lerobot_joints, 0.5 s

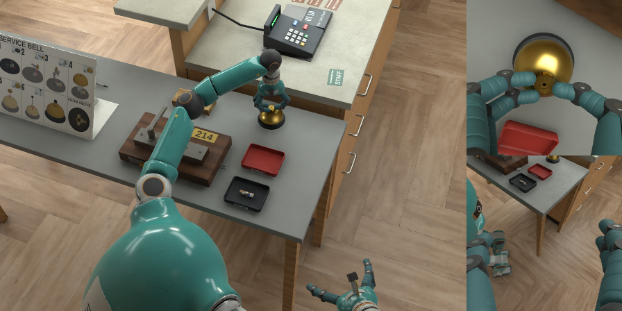R joints 5 92 81 105 -35 92 -124, 343 -323 271, 28 78 -56, 96 -26 11, 126, tips 0 -75 146, 12 74 147, -12 74 147. L joints 119 71 -65 58 -89 104 -19, 639 385 57, 2 -1 -100, 83 -56 2, 15, tips 0 18 129, 12 -17 130, -12 -12 130. Torso joints 303. Base. Camera -147 -720 1520, 30 54 -79, 84 -54 -5
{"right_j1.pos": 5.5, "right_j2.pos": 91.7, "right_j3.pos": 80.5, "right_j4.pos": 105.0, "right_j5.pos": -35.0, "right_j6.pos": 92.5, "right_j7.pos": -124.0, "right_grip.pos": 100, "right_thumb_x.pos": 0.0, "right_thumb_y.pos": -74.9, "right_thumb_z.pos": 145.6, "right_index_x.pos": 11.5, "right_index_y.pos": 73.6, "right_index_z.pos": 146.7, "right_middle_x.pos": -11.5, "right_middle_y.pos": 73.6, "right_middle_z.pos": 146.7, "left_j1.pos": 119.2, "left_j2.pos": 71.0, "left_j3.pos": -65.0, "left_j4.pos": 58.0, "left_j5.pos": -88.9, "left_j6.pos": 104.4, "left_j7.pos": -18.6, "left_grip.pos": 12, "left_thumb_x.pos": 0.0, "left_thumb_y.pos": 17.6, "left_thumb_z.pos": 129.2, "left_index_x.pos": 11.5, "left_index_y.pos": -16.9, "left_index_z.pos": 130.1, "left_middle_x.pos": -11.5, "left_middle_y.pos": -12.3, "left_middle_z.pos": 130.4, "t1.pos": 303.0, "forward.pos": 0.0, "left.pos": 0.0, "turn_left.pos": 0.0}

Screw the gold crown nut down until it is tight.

{"right_j1.pos": 5.5, "right_j2.pos": 91.8, "right_j3.pos": 80.4, "right_j4.pos": 104.9, "right_j5.pos": -35.0, "right_j6.pos": 92.4, "right_j7.pos": -124.0, "right_grip.pos": 100, "right_thumb_x.pos": 0.0, "right_thumb_y.pos": -74.9, "right_thumb_z.pos": 145.6, "right_index_x.pos": 11.5, "right_index_y.pos": 73.6, "right_index_z.pos": 146.8, "right_middle_x.pos": -11.5, "right_middle_y.pos": 73.6, "right_middle_z.pos": 146.8, "left_j1.pos": 118.0, "left_j2.pos": 71.0, "left_j3.pos": -64.4, "left_j4.pos": 58.1, "left_j5.pos": -89.1, "left_j6.pos": 104.4, "left_j7.pos": -65.2, "left_grip.pos": 0, "left_thumb_x.pos": 0.0, "left_thumb_y.pos": -6.0, "left_thumb_z.pos": 111.6, "left_index_x.pos": 11.5, "left_index_y.pos": 5.5, "left_index_z.pos": 116.1, "left_middle_x.pos": -11.5, "left_middle_y.pos": 7.6, "left_middle_z.pos": 116.8, "t1.pos": 302.7, "forward.pos": 0.0, "left.pos": 0.0, "turn_left.pos": 0.0}
